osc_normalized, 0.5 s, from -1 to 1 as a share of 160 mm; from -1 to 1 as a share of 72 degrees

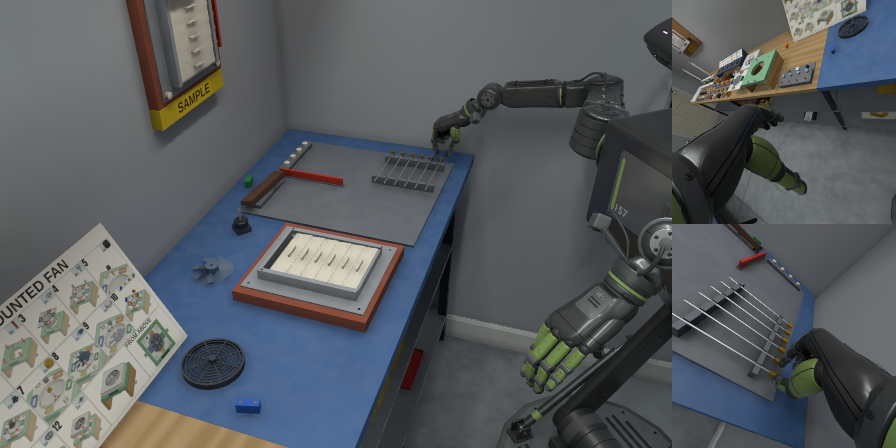R 121 -742 857, 7 -6 -100, 76 -64 10, 6, tips 15 32 124, 16 61 126, 6 44 74, -10 40 66, -22 39 60. L 439 250 1060, 0 0 -100, -100 0 0, 96, tips 15 12 123, 21 -106 124, 4 -106 125, -13 -107 122, -28 -104 102. Base. Camera 934 754 1744, -25 -79 -56, -95 32 -3

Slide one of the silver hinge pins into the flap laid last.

[0.000, -0.002, -0.126, 0.000, 0.000, 0.000, 0.88, 0.000, 0.000, 0.000, 0.000, 0.000, 0.000, 0.000, 0.000, 0.000, 0.000, 0.000, 0.000, 0.000, 0.000, 0.000, 0.000, 0.000, 0.000, 0.000, 0.000, 0.000, -1.00, 0.000, 0.000, 0.000, 0.000, 0.000, 0.000, 0.000, 0.000, 0.000, 0.000, 0.000, 0.000, 0.000, 0.000, 0.000, 0.000, 0.000, 0.000]
